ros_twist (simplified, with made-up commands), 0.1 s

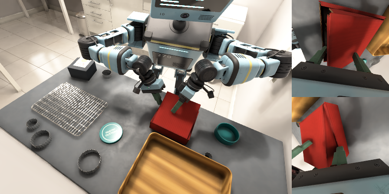R 500 -10 62, 16 51 -84, -24 -81 -54, 0. L 519 75 86, 22 -31 -93, 91 -27 30, 82. Base. Camera 982 3 628, -65 -12 -75, -24 97 6

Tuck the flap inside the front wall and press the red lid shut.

right_twist: {linear: {x: -0.009, y: -0.012, z: 0.040}, angular: {x: 0.00, y: 0.00, z: 0.00}}
right_gripper: {position: 0.000}
left_twist: {linear: {x: -0.034, y: 0.003, z: -0.035}, angular: {x: 0.25, y: 0.87, z: -0.02}}
left_gripper: {position: 0.089}
cmd_vel: {linear: {x: 0.000, y: 0.000}, angular: {z: 0.00}}
